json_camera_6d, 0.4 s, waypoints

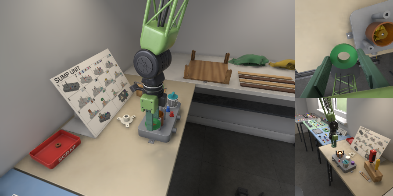R 21 94 637, 2 85 53, 34 -50 79, 57. Camera 546, -2 -85 -53
{"arm": {"position": [0.021, 0.094, 0.637], "rotation": [-0.939, -0.167, 0.300, 0.343, -0.504, 0.793], "gripper": 0.057}}

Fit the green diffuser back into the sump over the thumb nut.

{"arm": {"position": [0.039, 0.050, 0.713], "rotation": [-0.942, -0.163, 0.293, 0.334, -0.509, 0.793], "gripper": 0.048}}
